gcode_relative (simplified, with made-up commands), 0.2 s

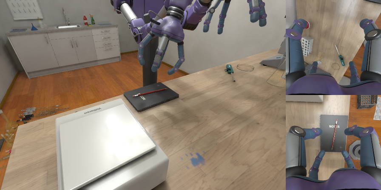R 715 -249 140, 9 -37 -93, -83 48 -27, 100, tips 0 -60 179, 60 0 179, 0 60 179, -59 0 179. L 740 73 275, 32 -3 -95, -32 -94 -8, 195, tips 0 110 179, 110 0 179, 0 -110 179, -110 0 179. Camera 1210 -471 345, -80 26 -54, 32 95 -2

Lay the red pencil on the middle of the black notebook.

M2
